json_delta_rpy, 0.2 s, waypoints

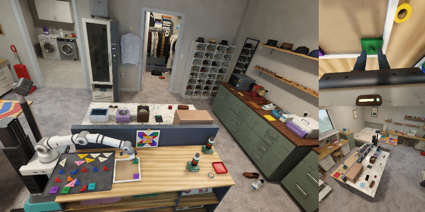R 870 -139 40, 37 5 -93, -11 99 1, 26. Base. Camera 801 -1061 1255, 20 83 -53, 98 -16 13

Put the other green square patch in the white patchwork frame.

{"arm": {"position": {"x": -10.1, "y": -4.3, "z": 20.6}, "rotation": {"roll": -0.2, "pitch": 0.7, "yaw": -0.5}}, "base": {"forward": -0.1, "left": 0.0, "turn_left": 0.0}}
